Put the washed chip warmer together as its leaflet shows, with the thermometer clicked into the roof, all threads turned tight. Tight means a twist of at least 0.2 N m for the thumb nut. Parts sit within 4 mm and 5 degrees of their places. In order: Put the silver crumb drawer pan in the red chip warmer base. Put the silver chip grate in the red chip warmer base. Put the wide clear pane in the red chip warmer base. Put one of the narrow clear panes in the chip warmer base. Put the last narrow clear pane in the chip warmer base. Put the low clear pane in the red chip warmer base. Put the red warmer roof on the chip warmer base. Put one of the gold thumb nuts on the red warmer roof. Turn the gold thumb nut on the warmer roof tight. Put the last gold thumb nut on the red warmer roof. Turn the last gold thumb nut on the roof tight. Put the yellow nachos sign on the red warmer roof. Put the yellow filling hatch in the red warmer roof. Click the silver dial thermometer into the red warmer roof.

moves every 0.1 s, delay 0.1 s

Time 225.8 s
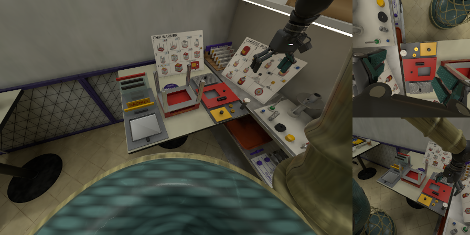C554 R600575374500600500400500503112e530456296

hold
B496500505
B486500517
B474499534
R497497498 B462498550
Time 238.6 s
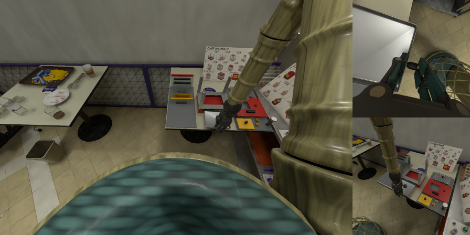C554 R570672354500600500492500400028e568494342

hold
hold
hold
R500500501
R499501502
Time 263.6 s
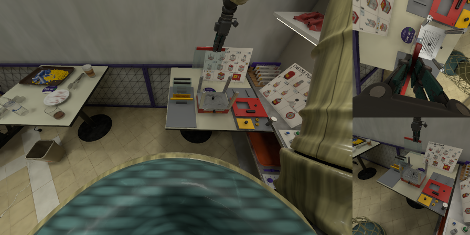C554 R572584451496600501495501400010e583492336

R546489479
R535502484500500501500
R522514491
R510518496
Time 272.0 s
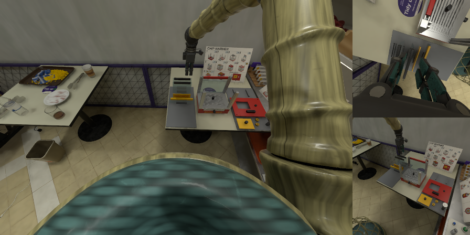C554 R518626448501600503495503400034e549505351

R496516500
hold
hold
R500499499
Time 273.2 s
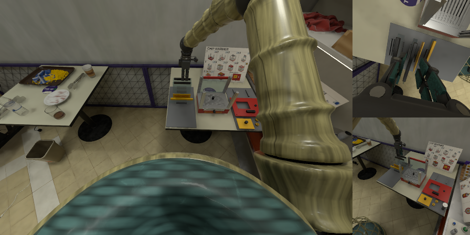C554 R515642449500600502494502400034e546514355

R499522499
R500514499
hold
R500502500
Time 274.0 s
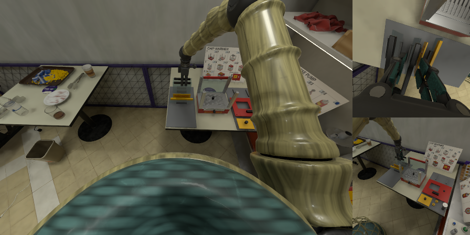C554 R514649449500600502494502400015e546518357

hold
hold
hold
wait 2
R500485499
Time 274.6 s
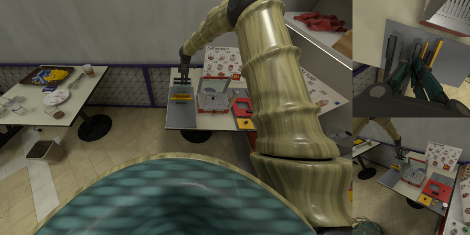C554 R514649449500600502494502400010e545518357

R501468499500501501500
R505456495500506501500
R510454491500512501500
R513456490499516501500
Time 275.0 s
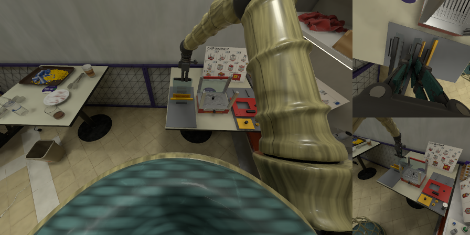C554 R516633447499600503485503401010e548507351

R514461489499518501500
R515466488499519500500
R516468488500519500500
R515470487500519501500
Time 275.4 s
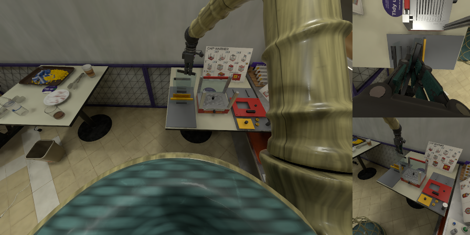C554 R522619443499600502462502408010e549494343

R516471487500519501500
R516472488500519501500
R515473488500519501500
R515474488500519501500
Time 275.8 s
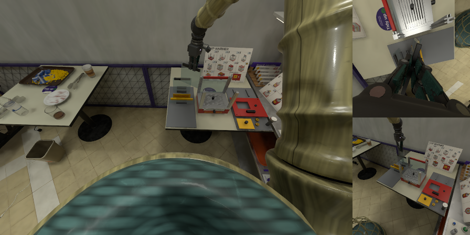C554 R529607437498600504437501422010e550483334

R515475488500519500500
R515477487500519500500
R515477488500519501500
R515478488500519501500
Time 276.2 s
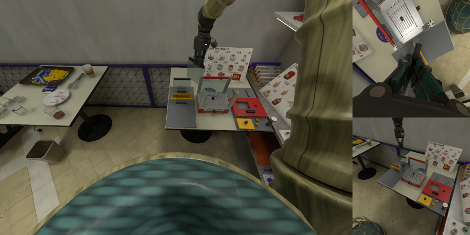C554 R535596432498600505417501444010e549475326

R516479488500519500500
R515480487501519500500
R515480488501519500500
R515483487500519500500
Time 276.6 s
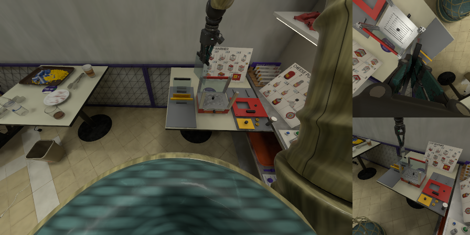C554 R543587426499600507404500473010e546468318

R515486488500519500500
R515491488501519500500
R513498489501517500500
R509510493501511500500
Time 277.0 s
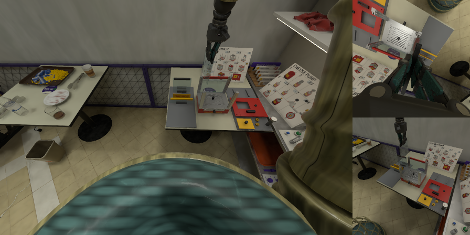C554 R548583421500600508400500498010e542464312

R504521497
R501517500499501500500
R500506500
hold
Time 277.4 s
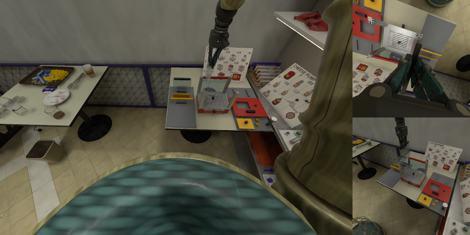C554 R550589420500600508400500505010e541466314

hold
hold
hold
hold
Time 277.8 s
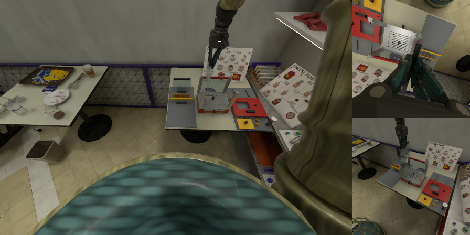C554 R550589420500600508400500504010e542466314

hold
hold
hold
R492500499
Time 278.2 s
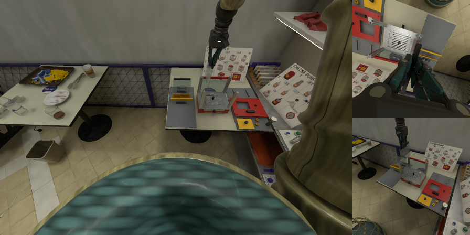C554 R550589420500600508400500504010e542466315

R485501498501500501500
R487503498
R493505498
hold
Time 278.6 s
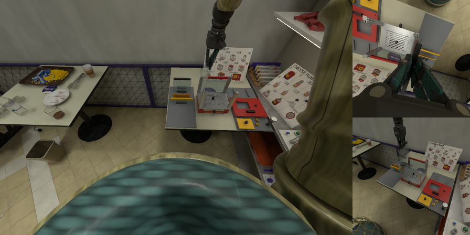C554 R546590419499600509400499504010e540466315

R500501500
hold
hold
R500501500
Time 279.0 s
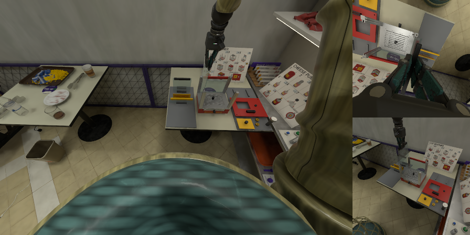C554 R546591419499600509400499504010e540466315

R500503500
R499505500499499500500
R499505500
R499505499
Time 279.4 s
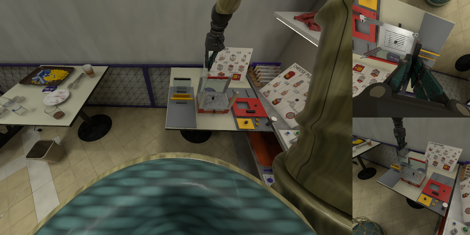C554 R545593419499600508400499504010e540467316

R500503497
R500502497499500500500
R500502500498500500500
R499503502497500500500
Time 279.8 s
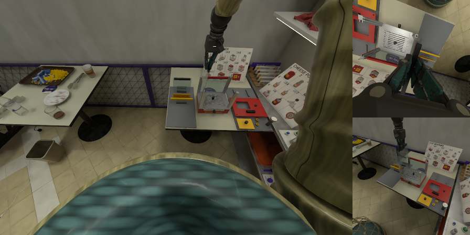C554 R545594419499600507400499504010e540468317

R499503504496500500500
R500502504496500500500
R500502503496500500500
R500502502497500500500
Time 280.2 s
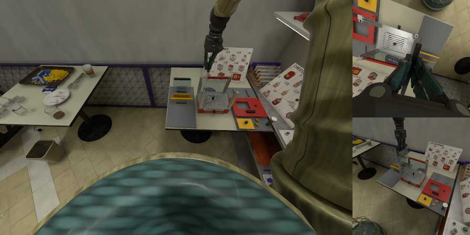C554 R545596421499600502400499504010e540471320

hold
hold
hold
R499511500
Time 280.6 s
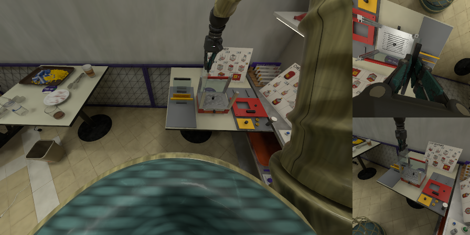C554 R545596421499600501400499504010e540471321

R499525500
R500538501e498517518
R500544500e498520521
R500547500e499521523
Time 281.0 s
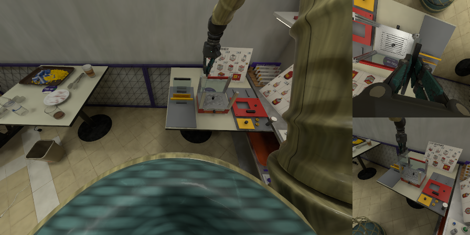C554 R545611421499600500400499504010e540477328

R500545500e500521522
R500540500
R499533500
R499522500
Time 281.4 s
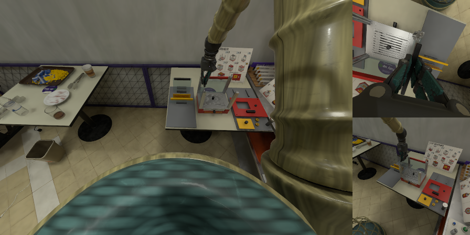C554 R545627422499600500400499504010e540486336

R500513499
R500508500
R500507500
hold
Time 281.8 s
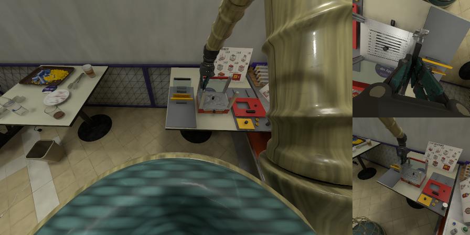C554 R545634422499600500400499504010e540489339

hold
hold
R499501500500500500519
hold
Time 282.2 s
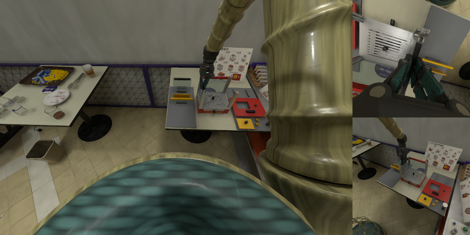C554 R545634422499600500400499504011e540489339

hold
hold
hold
hold
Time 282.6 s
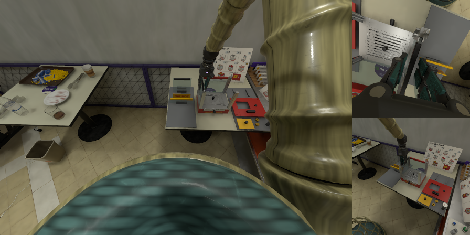C554 R545634422499600500400499504030e540489339

hold
R500485500
R499470501500499500504
R496464505500494500500
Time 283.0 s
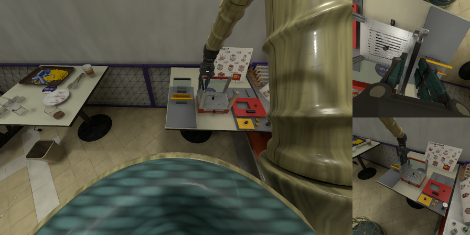C554 R545626422499600500400499502033e540486336

R492469510500488500500
R489479515500484500500
R488488517500482500500
R487494516500481499500
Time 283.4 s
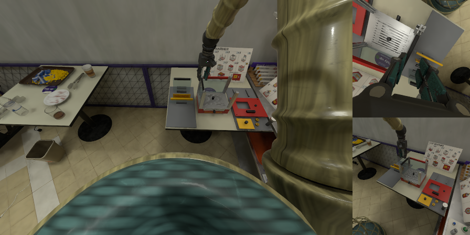C554 R541618428499600500402499481034e542484335

R487495516500481499500
R487496516500481500500
R488498516500481500500
R487500516501481500500
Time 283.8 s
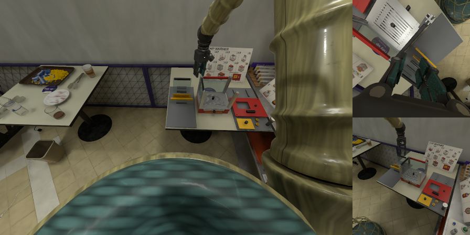C554 R536617435500600500411500454034e544488338

R487500516501481500500
R486501516501481500500
R487501517501482500500
R487502516501482500500
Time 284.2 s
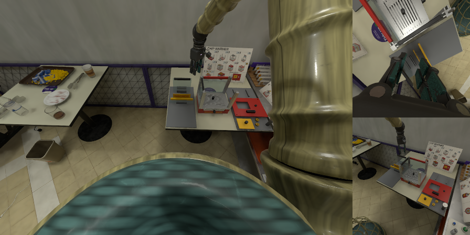C554 R530617442501600501428501431034e546493343

R488503516501481500500
R487504516501481500500
R487505516501481500500
R486505517501481500500
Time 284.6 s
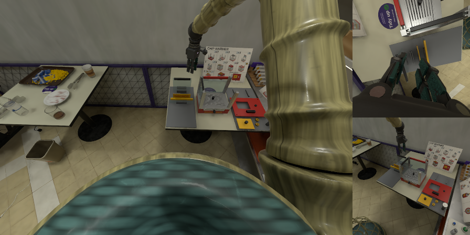C554 R525619449501600502450502413034e547500347

R487506516501481500500
R487508516501481500500
R487510516501482500500
R487514516501482500500
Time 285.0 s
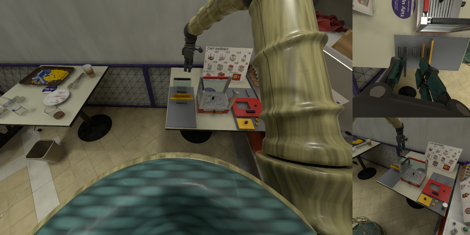C554 R519622456500600502476502403034e547508352

R489517514501483500500
R492522510501488500500
R496523505501494500500
R498515501
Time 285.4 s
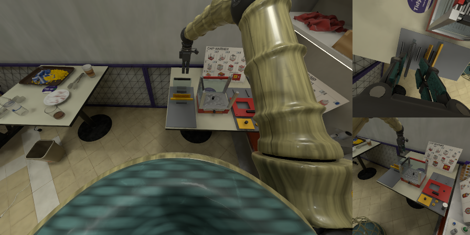C554 R516631461500600503495503400034e547518357

hold
hold
hold
hold
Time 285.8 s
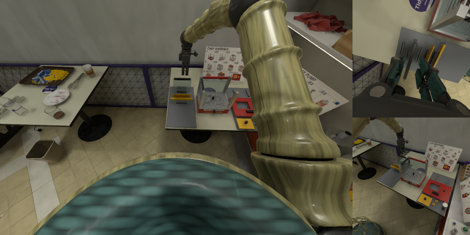C554 R516632461500600504495504400034e547518357

hold
R497513500499500500500
R495527501498500500500
R495534501
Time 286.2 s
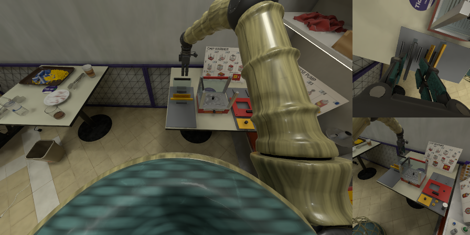C554 R515638462500600502495502400034e546523360

R497531501
R499522499
R500513499
R500506500
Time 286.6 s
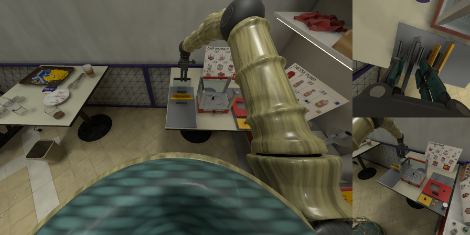C554 R514649461500600502495502400034e545529362

R500502500
hold
R500499499500501500466
hold
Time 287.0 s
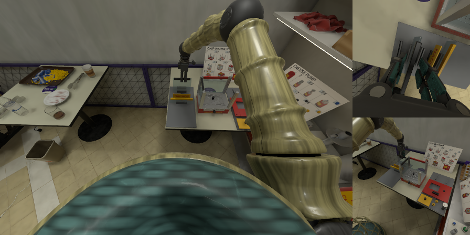C554 R514649461500600502494502400034e545529362

hold
hold
hold
hold
hold
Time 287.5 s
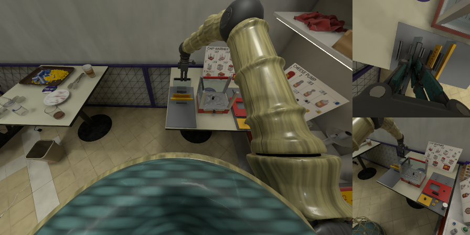C554 R514649461500600502494502400011e545529361

hold
R500484500
R500468500
R500453500
R500447499
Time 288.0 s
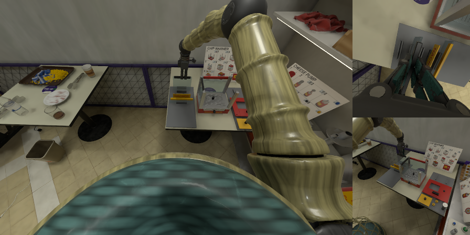C554 R514640461500600502494502400010e545523359

R500443500
R499444500
R499444500
R501444499
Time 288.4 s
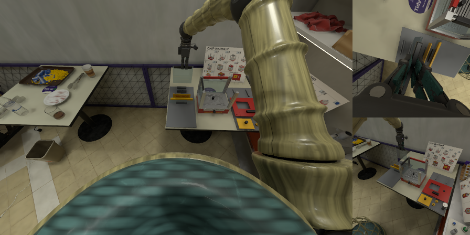C554 R514616461500600502494502400010e546510353

R509447496500504500500
R518451492500509501500
R527460487499514501500
R534469483499517501500
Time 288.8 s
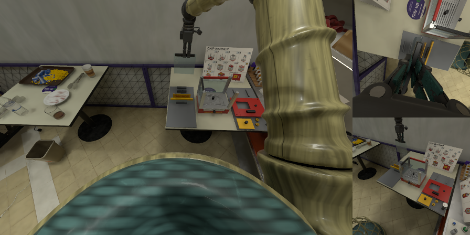C554 R520594459500600502485502401010e551498346

R536478482500518501500
R537482482500519501500
R536485482499519501500
R537487482500519500500
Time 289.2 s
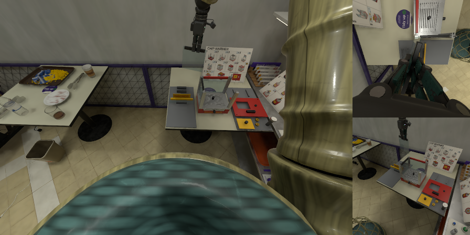C554 R535585451498600502458501409010e558487337

R536489482500519500500
R536490482500519500500
R536491482500519501500
R537492482500519501500
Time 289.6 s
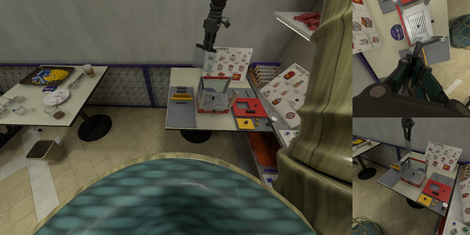C554 R551581443498600503434501425010e564478329

R537494482500518500500
R536495482500518500500
R535496482500519500500
R536497482500519500500
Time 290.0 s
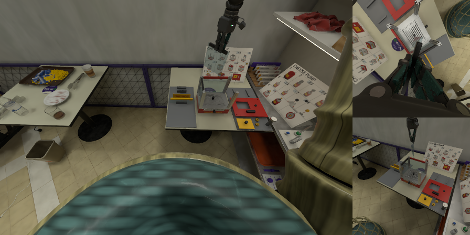C554 R569579434498600504414500449010e569472321

R536498482501519500500e504489485
R537499482501519500500e504490486
R536500482501519500500e505492488
R536502482500518500500e505493489
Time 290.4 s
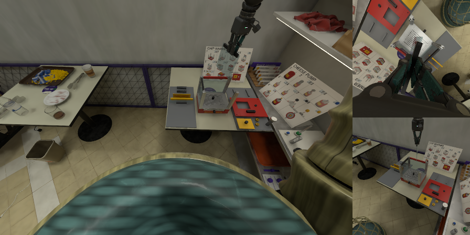C554 R585578426499600506403500476010e571468315

R535506482500518500500e504495492
R533509483500517500500e504496494
R525513487501513500500e503499498
R517516491501509500500
